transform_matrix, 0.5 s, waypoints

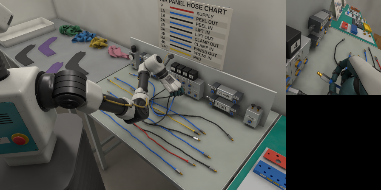R 392 -594 78, 15 -21 -97, -80 -59 0, 0, tips 19 39 107, 21 54 108, 7 45 63, -10 43 56, -22 42 51. Base. Camera -546 -407 854, 78 0 -63, -6 -100 -7
matrix: 0.574 -0.804 0.152 0.392 -0.776 -0.594 -0.211 -0.594 0.260 0.004 -0.966 0.078; gripper: 0.000; thumb: 0.019 0.039 0.107; index: 0.021 0.054 0.108; middle: 0.007 0.045 0.063; ring: -0.010 0.043 0.056; little: -0.022 0.042 0.051
base: 0.000 0.000 0.000

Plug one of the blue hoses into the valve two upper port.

matrix: 0.736 -0.674 0.066 0.460 -0.671 -0.739 -0.066 -0.568 0.093 0.004 -0.996 0.079; thumb: 0.019 0.051 0.100; index: 0.021 0.043 0.101; middle: 0.007 0.045 0.062; little: -0.021 0.042 0.051
